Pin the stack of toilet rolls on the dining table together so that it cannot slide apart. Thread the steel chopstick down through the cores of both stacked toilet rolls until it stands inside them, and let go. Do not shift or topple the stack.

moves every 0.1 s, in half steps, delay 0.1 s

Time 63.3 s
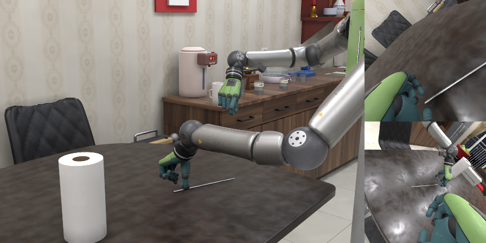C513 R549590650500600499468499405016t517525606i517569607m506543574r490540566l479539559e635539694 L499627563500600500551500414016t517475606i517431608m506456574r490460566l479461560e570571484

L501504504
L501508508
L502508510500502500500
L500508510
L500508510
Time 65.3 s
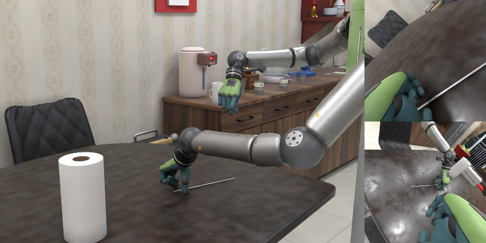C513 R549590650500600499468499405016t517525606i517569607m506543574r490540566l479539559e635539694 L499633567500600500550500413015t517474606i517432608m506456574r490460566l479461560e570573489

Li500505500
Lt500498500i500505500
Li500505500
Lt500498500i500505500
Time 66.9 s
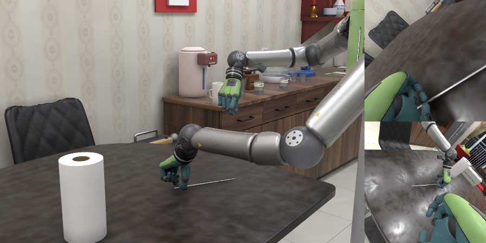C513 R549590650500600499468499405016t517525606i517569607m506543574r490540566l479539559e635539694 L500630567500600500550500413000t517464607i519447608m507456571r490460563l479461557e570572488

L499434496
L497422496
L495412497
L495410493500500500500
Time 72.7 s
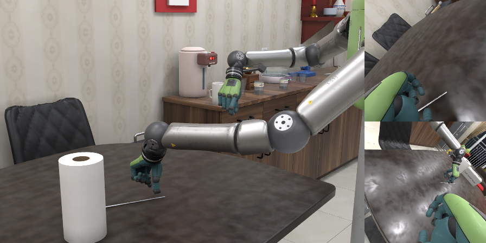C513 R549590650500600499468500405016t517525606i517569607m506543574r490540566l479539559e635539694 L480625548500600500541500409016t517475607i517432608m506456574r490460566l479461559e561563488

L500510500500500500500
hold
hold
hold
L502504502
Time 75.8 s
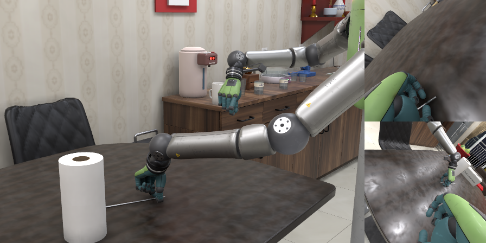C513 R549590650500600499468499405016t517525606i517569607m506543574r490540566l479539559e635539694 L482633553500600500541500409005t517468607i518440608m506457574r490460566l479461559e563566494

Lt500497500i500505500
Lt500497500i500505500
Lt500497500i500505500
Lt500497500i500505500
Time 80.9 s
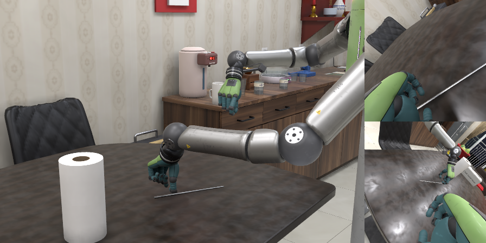C513 R549590650500600499468500405016t517525606i517569607m506543574r490540566l479539559e635539694 L490627554500600500539500408015t517474606i517432608m506457574r490460566l479461559e567569486

L480504491
hold
hold
hold
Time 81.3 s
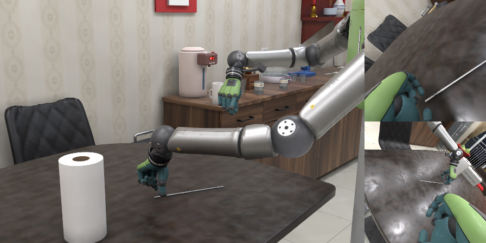C513 R549590650500600499468499405016t517525606i517569607m506543574r490540566l479539559e635539694 L484628551500600500539500408015t517474606i517432608m506457574r490460566l479461559e564566489

L500504502
L501506508
L502508512500502500500
L502508510
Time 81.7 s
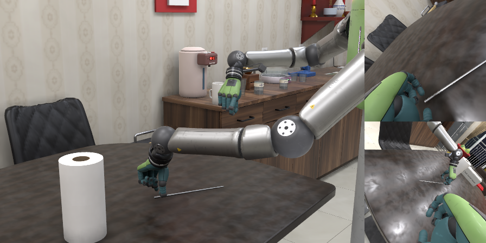C513 R549590650500600499468499405016t517525606i517569607m506543574r490540566l479539559e635539694 L485628552500600500539500408015t517474606i517432608m506457574r490460566l479461559e564566489

L502508510
L502510510
L504510510500502500500
L501510508
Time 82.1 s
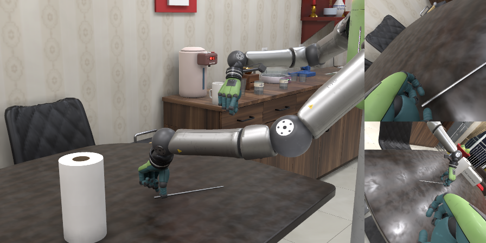C513 R549590650500600499468499405016t517525606i517569607m506543574r490540566l479539559e635539694 L485630554500600500538500408015t517474606i517432608m506457574r490460566l479461559e563567492

L501512508
L501512508
L501514504
L500514502
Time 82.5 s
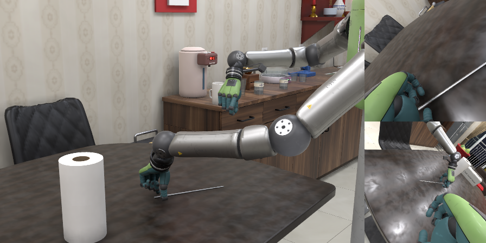C513 R549590650500600499468499405016t517525606i517569607m506543574r490540566l479539559e635539694 L485633556500600500537500407015t517474606i517432608m506457574r490460566l479461559e563567494

L500516500
L500500500
hold
Li500499501
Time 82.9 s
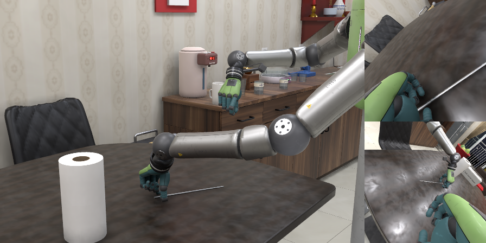C513 R549590650500600499468499405016t517525606i517569607m506543574r490540566l479539559e635539694 L485633556500600500537500407015t517474606i517433607m506457574r490460566l479461559e563567495

hold
hold
Lt500495500i500505500
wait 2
Li500505500
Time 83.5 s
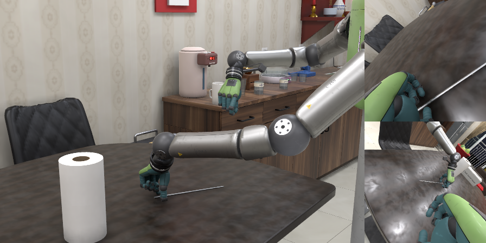C513 R549590650500600499468499405016t517525606i517569607m506543574r490540566l479539559e635539694 L485633556500600500537500407010t517471606i518435608m506457574r490460566l479461559e563567495

Lt500499500
Lt500498500i500505500
Lt500497500i500505500
Lt500496500
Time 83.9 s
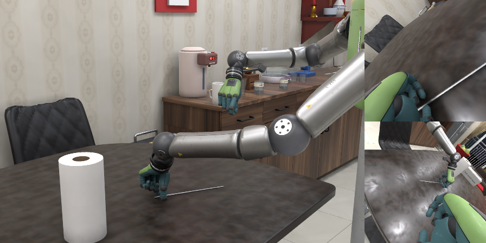C513 R549590650500600499468499405016t517525606i517569607m506543574r490540566l479539559e635539694 L485633556500600500537500407006t517469606i518440608m506457574r490460566l479461559e563567495

Li500505500
Lt500497500i500505500
Lt500497500
Lt500497500i500504500
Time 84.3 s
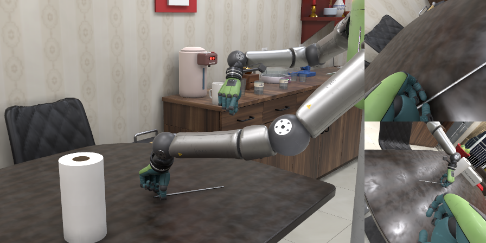C513 R549590650500600499468499405016t517525606i517569607m506543574r490540566l479539559e635539694 L485633556500600500537500407000t517465606i519445608m506457574r490460566l479461559e563567495

Lt500501499i500501499
Lt500500499i500501499m500499498r500500498l500499499
L500494498t500498499i500503499m500500497l500499498
L500480498m500500497r500500497
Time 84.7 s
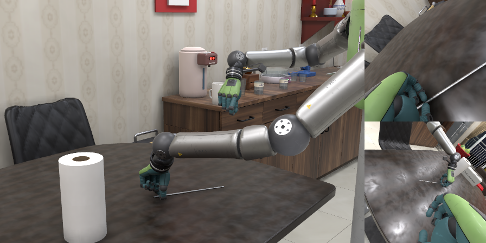C513 R549590650500600499468499405016t517525606i517569607m506543574r490540566l479539559e635539694 L485633556500600500537500407000t517465606i519446607m506456573r490460565l478461559e563567495

L500462500m500500497r500499498l501500498
L500448500r500499498
L500436498
L498424498l500500499
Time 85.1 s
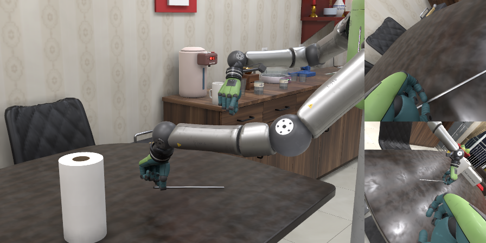C513 R549590650500600499468499405016t517525606i517569607m506543574r490540566l479539559e635539694 L485624556500600500537500407000t517464607i519447608m506456570r490459562l479460556e563566491

L497416496498500502500
L497414494497500509500
L497422494494500515500
L497432496490500524500
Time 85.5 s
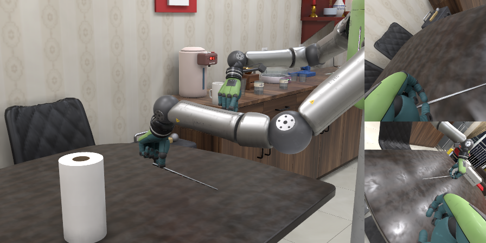C513 R549590650500600499468499405016t517525606i517569607m506543574r490540566l479539559e635539694 L485606555495600498537500407000t517464607i519447608m506456570r490459562l479460556e561563485

L499444496487500531500
L499452494487500533500
L499456496488500535500
L499460496488500535500
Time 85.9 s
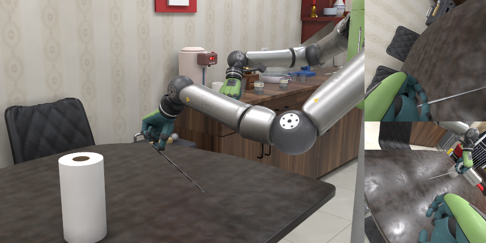C513 R549590650500600499468499405016t517525606i517569607m506543574r490540566l479539559e635539694 L483594554472595489537500407000t517464607i519447608m506456570r490459562l479460556e562561479

L501466496486500535500
L499470496486500535500
L499470496486500535500
L499474496486500535500
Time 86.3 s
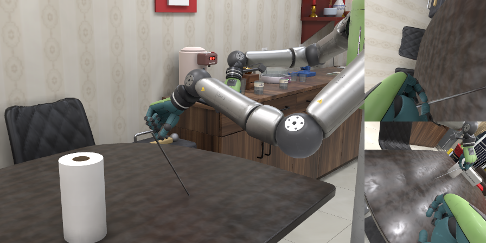C513 R549590650500600499468499405016t517525606i517569607m506543574r490540566l479539559e635539694 L482586553448583480537500407000t517464607i519447608m506456570r490459562l479460556e564562475

L499480496486498535500
L499482496488498535500
L500480498487500533500
L499476496488500526500
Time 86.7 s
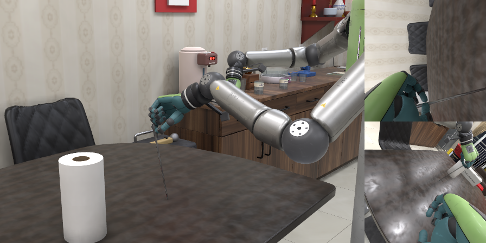C513 R549590650500600499468499405016t517525606i517569607m506543574r490540566l479539559e635539694 L482580551429565472537501407000t517464607i519447608m506456570r490459562l479460556e567564473

L497464492491500520500
L494448487496500511500
L489432482499500504500
L484416476e473456482
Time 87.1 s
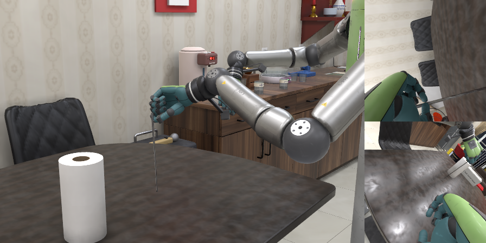C513 R549590650500600499468499405016t517525606i517569607m506543574r490540566l479539559e635539694 L480571549422554469537500407000t517464607i519447608m506456570r490459562l479460556e567564472

L481406471500498500500e469448483
L478404465
L474404458500498498500
L470410452501498496500
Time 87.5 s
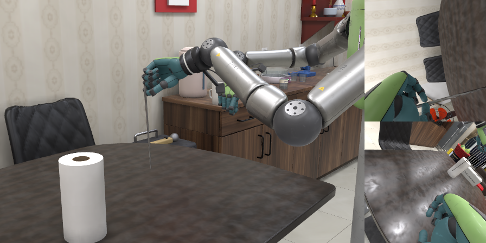C513 R549590650500600499468499405016t517525606i517569607m506543574r490540566l479539559e635539694 L476550542422553468538500408000t517464607i519447608m506456570r490459562l479460556e561553468

L464412445503498495500
L462420442503498493500
L456428432501498494500
L453438427501500494500
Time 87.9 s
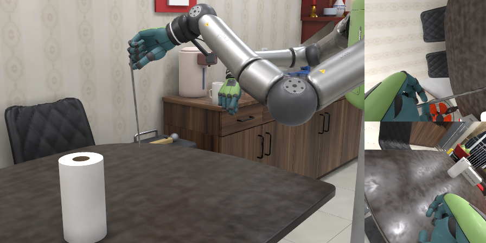C513 R549590650500600499468499405016t517525606i517569607m506543574r490540566l479539559e635539694 L468532530425557467540500408000t517464607i519447608m506456570r490459562l479460556e556542464

L450450419503500495500
L447462416503498495500
L448478424501498496500
L454488431502498498500
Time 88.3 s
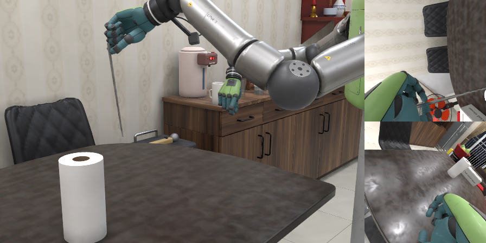C513 R549590650500600499468499405016t517525606i517569607m506543574r490540566l479539559e635539694 L457522512427561468541500409000t517464607i519447608m506456570r490459562l479460556e555533459

L462496442
L470500452
L481502471500500500500
L494500487
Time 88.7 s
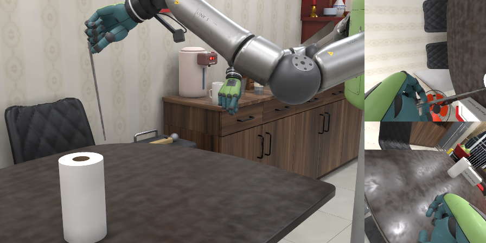C513 R549590650500600499468499405016t517525606i517569607m506543574r490540566l479539559e635539694 L449521500428562468541500409000t517464607i519447608m506456570r490459562l479460556e555530458

L500500498
hold
hold
hold
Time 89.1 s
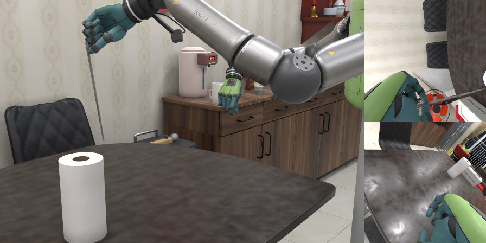C513 R549590650500600499468499405016t517525606i517569607m506543574r490540566l479539559e635539694 L449521499428562468541500409000t517464607i519447608m506456570r490459562l479460556e555529457

L492504499501500504500
L484506499501500508500
L478510500502500510500
L478512500502500510500
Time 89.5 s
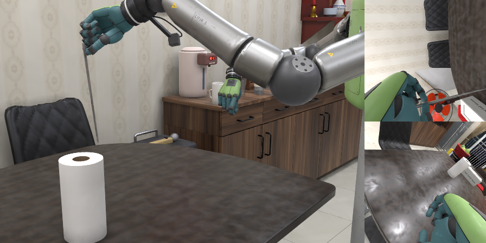C513 R549590650500600499468499405016t517525606i517569607m506543574r490540566l479539559e635539694 L446522499426559468541503409000t517464607i519447608m506456570r490459562l479460556e555530458

L480516499502500510500
L484516499502500510500
L487516498
L492516499503500504500
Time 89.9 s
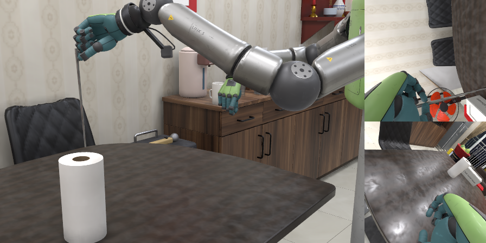C513 R549590650500600499468499405016t517525606i517569607m506543574r490540566l479539559e635539694 L442525499422554469541506409000t517464607i519447608m506456570r490459562l479460556e556533459

L496510501
hold
hold
hold
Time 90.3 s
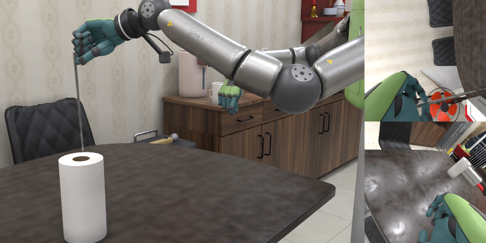C513 R549590650500600499468499405016t517525606i517569607m506543574r490540566l479539559e635539694 L441527499421554469541508409000t517464607i519447608m506456570r490459562l479460556e556534459

L500524500
L500550500
L498574498498500502500
L498584498499500504500
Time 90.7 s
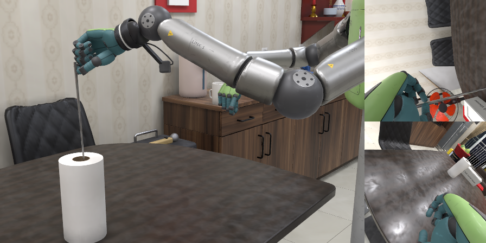C513 R549590650500600499468499405016t517525606i517569607m506543574r490540566l479539559e635539694 L441534499421553469541508409000t517464607i519447608m506456570r490459562l479460556e557537458

L500594500
L500598500498500502500
L500596500
L500598500
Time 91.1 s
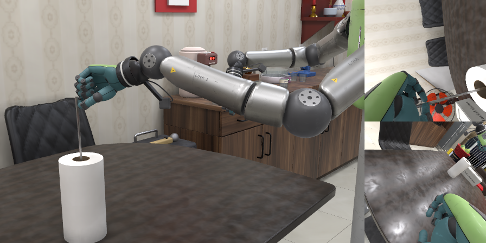C513 R549590650500600499468499405016t517525606i517569607m506543574r490540566l479539559e635539694 L441554499420551469540508409000t517464607i519447608m506456570r490459562l479460556e562546458

L500592502
L500582502
L500566500
L500552500
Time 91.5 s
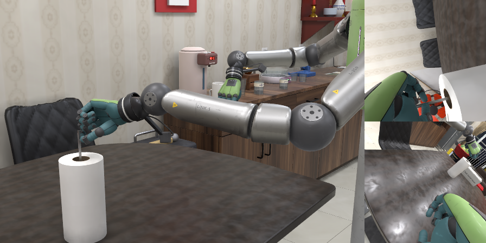C513 R549590650500600499468499405016t517525606i517569607m506543574r490540566l479539559e635539694 L441573499420551469540508409000t517464607i519447608m506456570r490459562l479460556e565553460

L500538500
L500526500
L502516500
hold
